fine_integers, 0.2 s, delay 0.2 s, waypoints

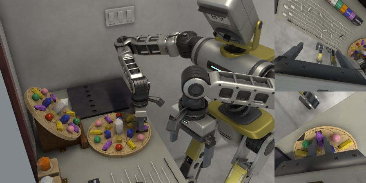R 311 -215 844, -1 1 -100, 57 82 0, 22. L 470 210 1130, 0 0 -100, 0 -100 0, 110. Base. Camera 931 624 1728, -49 -67 -56, -80 60 -3
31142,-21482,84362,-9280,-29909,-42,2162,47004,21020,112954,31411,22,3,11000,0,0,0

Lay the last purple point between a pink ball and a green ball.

31302,-21603,83362,-9320,-29909,-66,45,46914,21111,112939,31408,23,3,11000,-36,11,-2
